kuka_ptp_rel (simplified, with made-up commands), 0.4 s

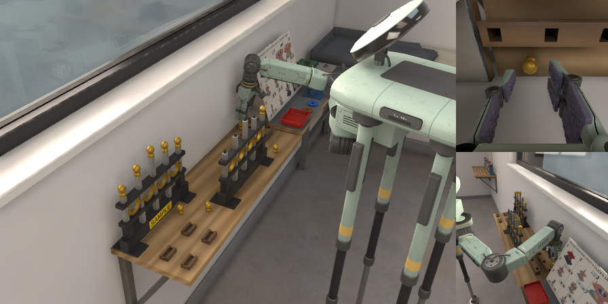R joints 58 94 -78 96 -88 94 -157, 776 -89 81, 14 4 -99, -26 97 0, 46. Torso joints 582. Base. Camera -439 1330 1096, 57 -62 -55, -74 -68 0

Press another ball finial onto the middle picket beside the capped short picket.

PTP_REL {A1 -0.06, A2 -0.46, A3 -0.62, A4 -0.65, A5 -0.55, A6 -0.55, A7 -0.69}
